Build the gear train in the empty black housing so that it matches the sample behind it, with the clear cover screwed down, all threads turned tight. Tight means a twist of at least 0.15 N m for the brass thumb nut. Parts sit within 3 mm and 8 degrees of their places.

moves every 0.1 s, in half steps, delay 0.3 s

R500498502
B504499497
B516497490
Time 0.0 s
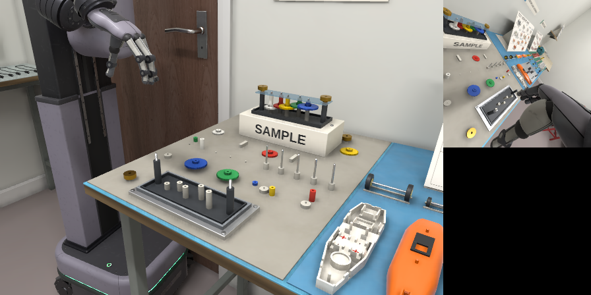C524 R459530405500600500590500456080t513490603i518589604m503590605r489590602e430442472

B530494481
R509504496 B543491474
B552488468
B556487465
B555488466
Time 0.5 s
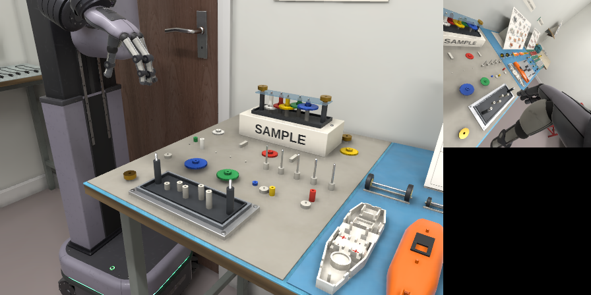C524 R460529398500600500588500452080t513490603i518589604m503590605r489590602e433442467

B549489469
B539491475
B526494483
B512498493
hold
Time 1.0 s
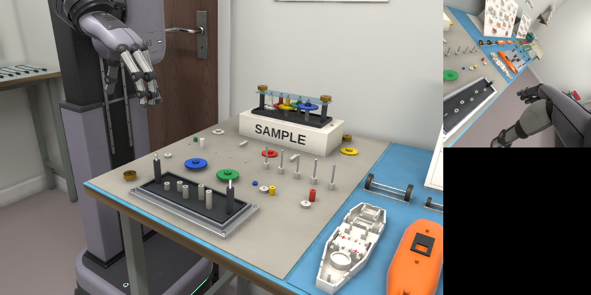C524 R467530371500600500581500442080t513490603i518589604m503590605r489590602e448442444

hold
hold
hold
hold
hold
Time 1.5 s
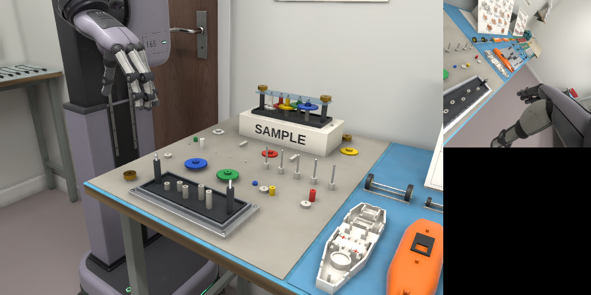C524 R467529368500600500580500440080t513490603i518589604m503590605r489590602e450441439

hold
hold
R502490502e500492500
R502474502e500476500
R502454502e500460502
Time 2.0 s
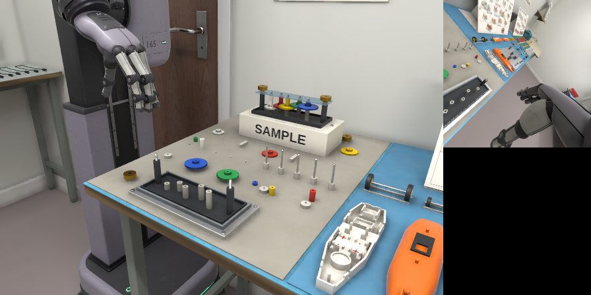C524 R467529368500600500580500440080t513490603i518589604m503590605r489590602e451442438

R500440502e501450504
R500438502e501446504
R500440502e502446502
R502450502e501446496
R502466502e499458494
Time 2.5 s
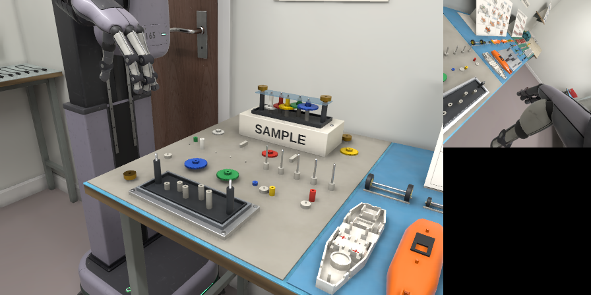C524 R467522368500600500580500440080t513490603i518589604m503590605r489590602e451436439

hold
hold
hold
hold
hold
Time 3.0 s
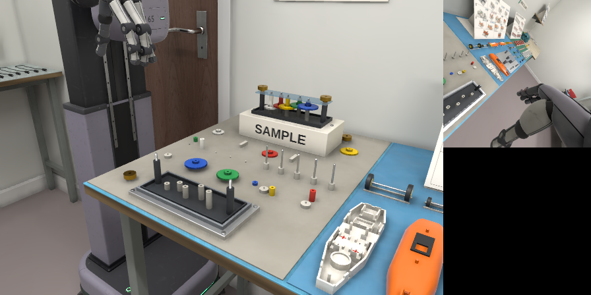C524 R467514368500600500580500440080t513490603i518589604m503590605r489590602e451427438

Ri499500500m500492500r500497501
Ri497500500m500471494r500480499
Ri496500500m501453476r501451484
Ri496500500m502457464r502449462
Rm502475466r502465457
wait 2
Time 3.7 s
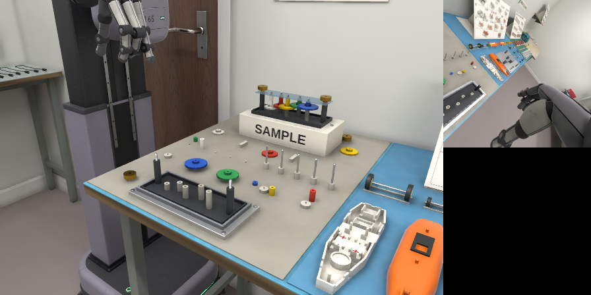C524 R467514368500600500580500440068t513490603i515589604m503552593r490555597e451426438

Rm500500495r500500495
R503502505500498500500t500505501i500494501r500501497
R510508510500492500500t500510499i500489495
R522518521500484500500t500512495i500488491
R538532534500474500500t500513489i500491489r500500499
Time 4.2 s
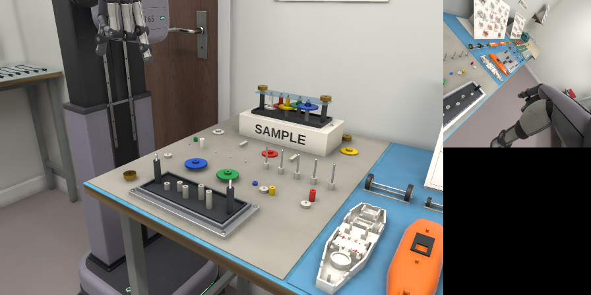C524 R467514368500600500580500440060t513490603i513587604m505537564r491533557e451426438

R552542545500464500500t500511488i500492489
R561550553500456500500t500512491i500490494
R565554555500454500500t501511495i501490496
R565556555500452500500t501510498i501491499
R565554555500452500500t501512499i501488500
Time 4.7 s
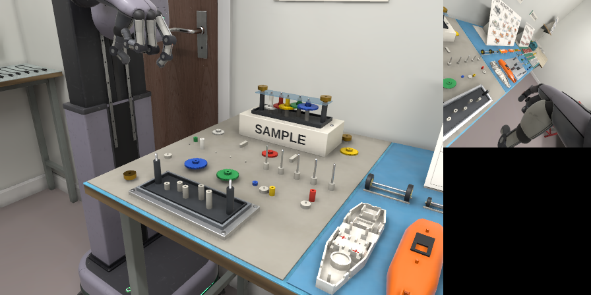C524 R473520373500600500589500454032t513508594i513569594m505537562r491534555e451427437

R567554556500452498500i501495500
R566554558500452498500t501506500i501495500
R567556556500452498500t501504500i501497500e526530472
R565556555500452500500t500496500i501496499
R565556555500454500500t499494500i500499500
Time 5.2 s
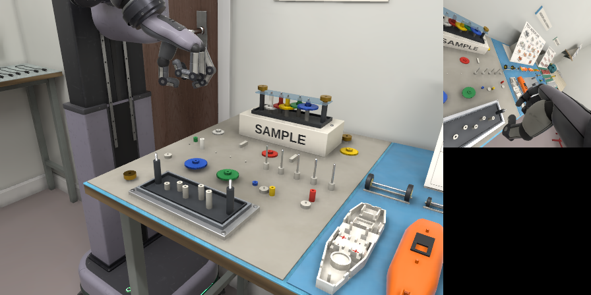C524 R487532384500600500599500487010t514524590i514556592m505537562r491534555e455431432

R564556557500454500500t500501500i500499500
R566554558500454498500t501507497i501493497m500500499r500500499
R564554557500452498500t500500499i500499500m500499500
R565554555500452498500t500500499i500498499r501500500
R565556555498452500500t501507498i501494498m500500499r500500499
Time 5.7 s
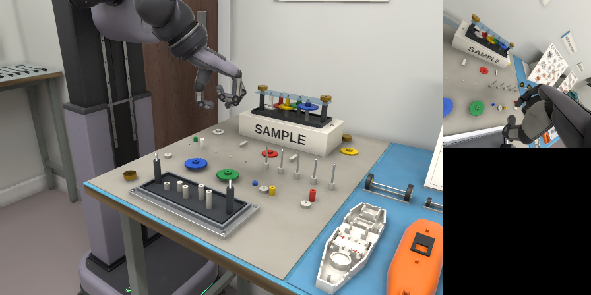C524 R501544395500600500598500522009t514523591i515553592m505537562r491534555e462439427

R564556557500454500500t500502501i499502501m500500501r500500501
R564556557500454500500t500499501
R563554555500454500500t500497502m500500501
R558552550500456498500t500499501
R542548537500464498500
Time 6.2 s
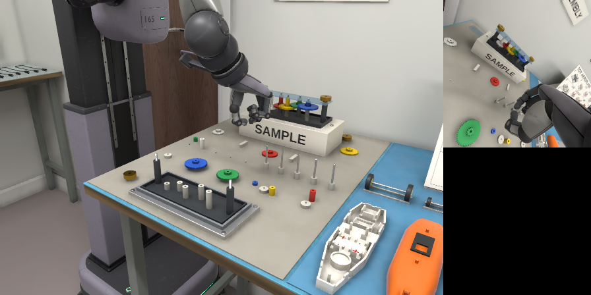C524 R514556407500600500584500554001t515529589i516548590m505536562r492534555e473450427

R524542523500476498500
R510526510498486500500
hold
R500502502
hold
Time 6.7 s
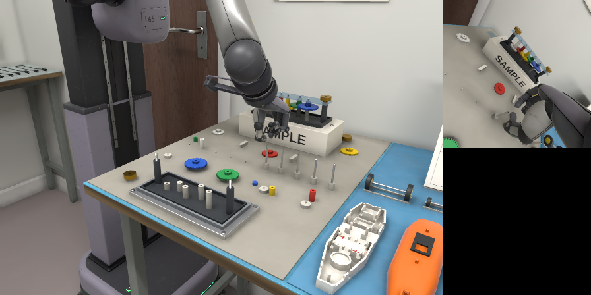C524 R524567415500600501567500574005t515527591i515552592m505536563r492534556e481463428

hold
hold
hold
R499496504
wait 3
R498508500
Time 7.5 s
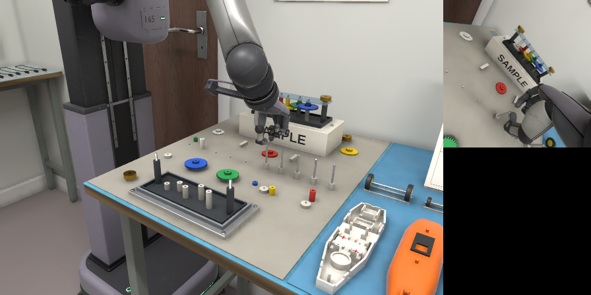C524 R524568415500600500566500575005t515527591i515552592m505536563r492534556e482464428

R498518500
R498528500
R500528500
R500520500
hold
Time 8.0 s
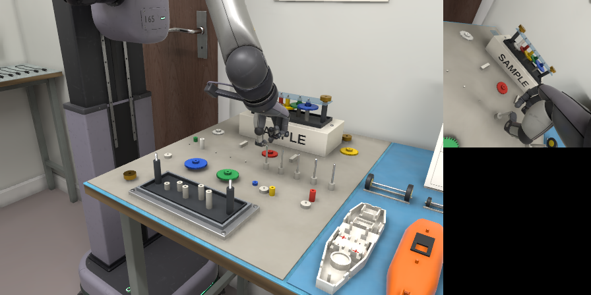C524 R524569415500600500566500575005t515527591i515552592m505536563r492534556e482465428

R500502502500502500500
Rt500505500i501496500
Rt500503499i500498499
Rt500505498i501496498m500500498r500500498
Rt500499500i500499500m500501500r500501500
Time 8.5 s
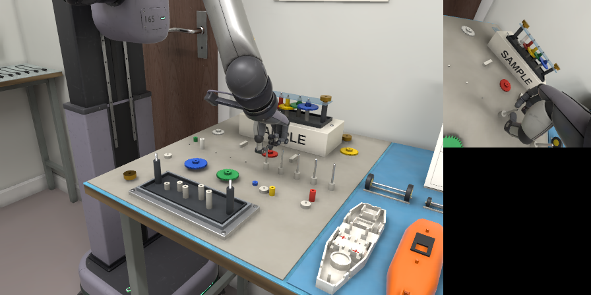C524 R524573415500600500566500575005t515527591i515552592m505536563r492534556e482468427

Rt500501500i500498500m500500499r500500499
Rt500502499i500497499m500500497r500500498
Rt500499500i500500501m500500501r500500501
Rt500502500i500498500m500500501r500500501
Rt500503499i500497499m500500498r500500498
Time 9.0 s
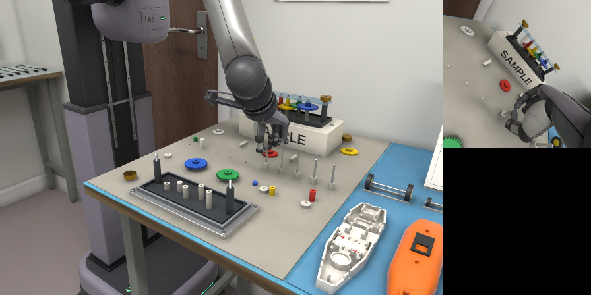C524 R524573415500600500567500575000t515530590i515548591m505537562r492534555e482468427

Ri501496498m500500497r500500497
Rt500504498
Rt500503499i500497499m500500497r500500498
Ri500497499r500500498
R498494502r500500498
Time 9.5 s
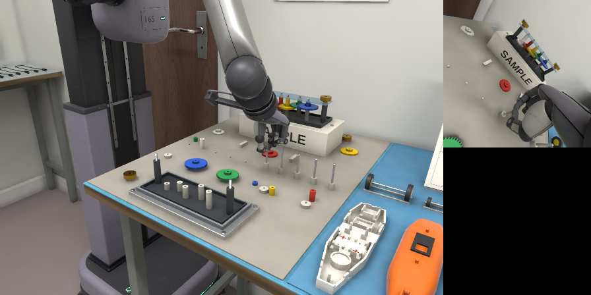C524 R524573415500600500567500575000t515532589i516546590m505537559r492534552e482468427

R498490502t501503499m500500497r500500498
R500488500r500501498
R500488502r500501498
R500490502m500501498r500501498
hold
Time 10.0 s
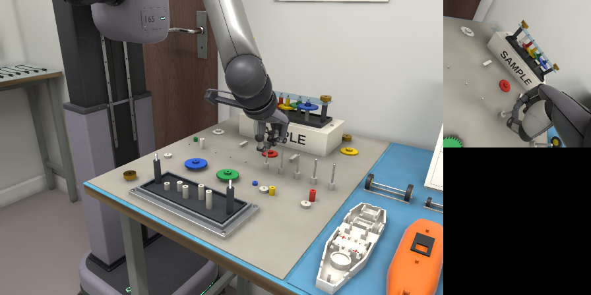C524 R524572415500600500567500575000t515533589i516546591m505537555r492534550e482468427

hold
hold
R500490500
R498480500
R491474496500498500500e489478496
R479472492
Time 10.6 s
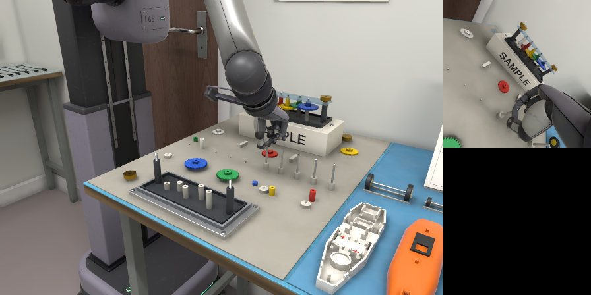C524 R524571415500600500567500575000t515533589i516546591m505538553r492535547e482467427

R455476479502498498500
R429482466502496498500
R405488453502496498500
R392490446502494498500
R387490443502494498500
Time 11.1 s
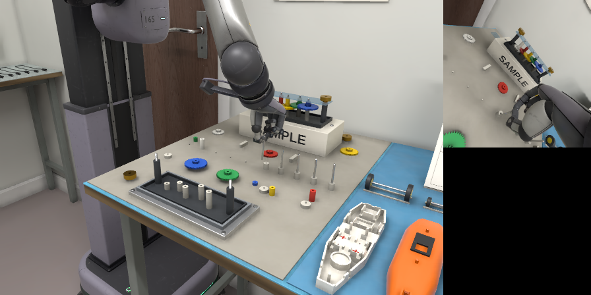C524 R521566413500600500566500575000t515533589i516546591m505538553r492535547e480463426

R385490443502494498500
R385490441502494498500
R385488441502494498500e447494449
R390490446502494498500
R399492452502494498500
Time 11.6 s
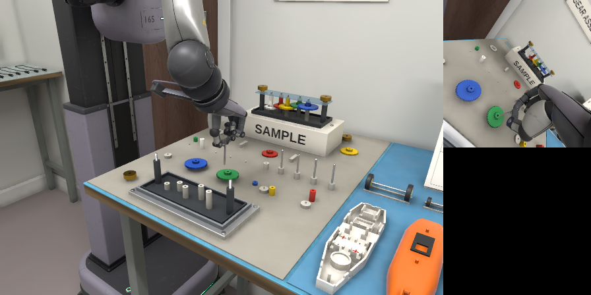C524 R499564402502600502563497578000t515533589i516546591m505538553r492535547e471459417

R426504463502496498500
R452516476
R476516489
hold
hold
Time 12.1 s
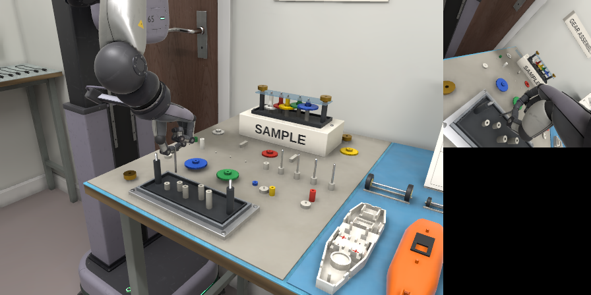C524 R478563390504600504560494580000t515533589i516546591m505538553r492535547e461458408

hold
R502502502498500500500
R502506502
R502510502496500497500
R500510502
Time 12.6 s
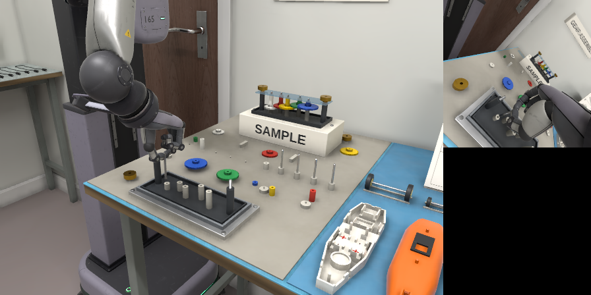C524 R474565389504600504560494580000t515533589i516546591m505538553r492535547e460461406

R500508502
R500506502
hold
hold
hold
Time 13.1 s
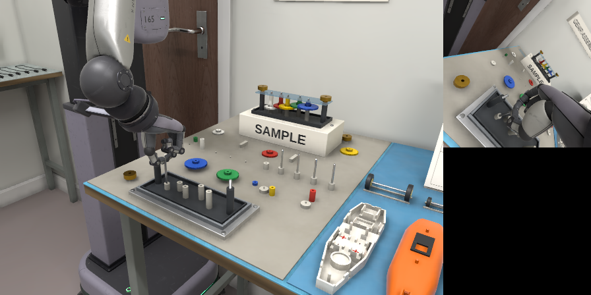C524 R475567389505600503559495580000t515533589i516546591m505538553r492535547e460462405

R500504502
R500510502500500502500
R500512502
R500512502
R500508502
hold
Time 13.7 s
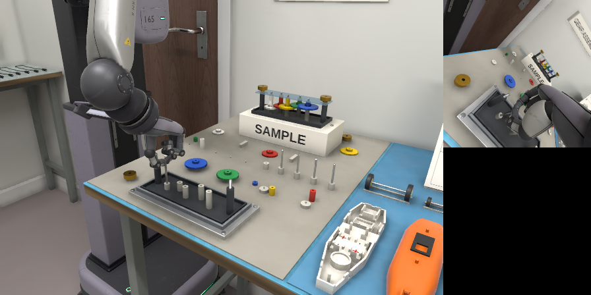C524 R475568389505600503559495580000t515533589i516546591m505538553r492535547e460463405

R502500502
hold
hold
hold
Rr500501500
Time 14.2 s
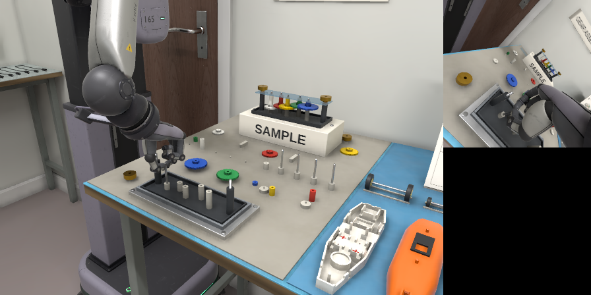C524 R475570389504600503559495580000t515533589i516546591m505538553r492535547e461464404

Rt500501500i500499500
Rt500499500i500501500r500499500
Rt500498500i500502500r500499500
Rt500496500i500504500
Rt500496500i499504500
Ri499504500m500499502r500500502
Rm500500505r500499504
Rt500498501m500500506r500499505
